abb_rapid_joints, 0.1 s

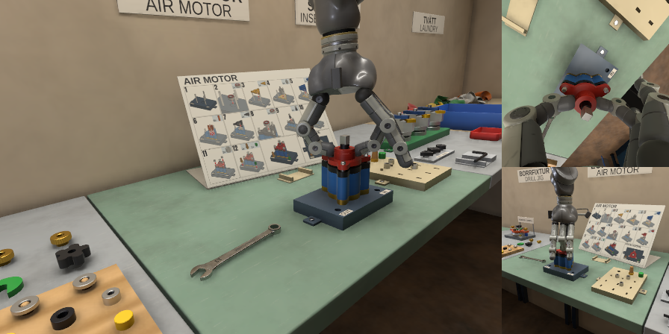R joints -7 43 -12 121 12 24 124, 480 -39 104, -6 -2 -100, -87 -49 7, 30, tips 0 -27 158, 30 94 176, 0 26 160, -30 97 176. Torso joints 937. Base. Camera 160 424 250, 76 -58 -28, -62 -78 -7
MoveAbsJ [-6.5,42.6,-12.0,121.5,12.4,24.4,124.5], vmax, fine, tool0;
g_MoveTo 29.7;
Set_thumb [0.0,-27.5,157.6];
Set_index [30.3,94.5,176.3];
Set_middle [0.0,25.5,159.9];
Set_ring [-30.3,97.5,175.6];
Set_torso [937.4];
Set_base [0.0,0.0,0.0];

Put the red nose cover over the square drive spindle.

MoveAbsJ [-6.3,43.2,-11.7,121.3,12.8,23.7,124.4], vmax, fine, tool0;
g_MoveTo 15.1;
Set_thumb [0.0,-15.6,151.6];
Set_index [30.3,94.4,175.8];
Set_middle [0.0,8.3,152.9];
Set_ring [-30.3,97.1,175.8];
